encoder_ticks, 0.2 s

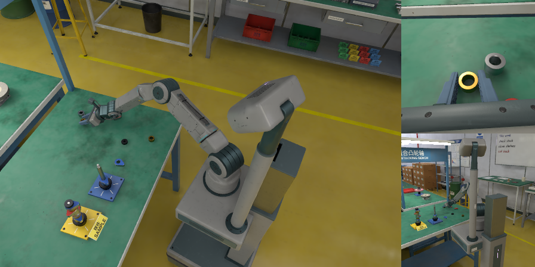R joints 21 67 26 73 120 12 23, 855 2 19, 79 30 -54, 35 -94 -1, 30. Torso joints 542. Base. Camera -97 639 1221, 25 -57 -79, -88 -46 6
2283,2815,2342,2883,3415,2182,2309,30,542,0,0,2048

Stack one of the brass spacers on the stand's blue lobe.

2299,2775,2367,2913,3395,2160,2328,0,542,0,0,2048
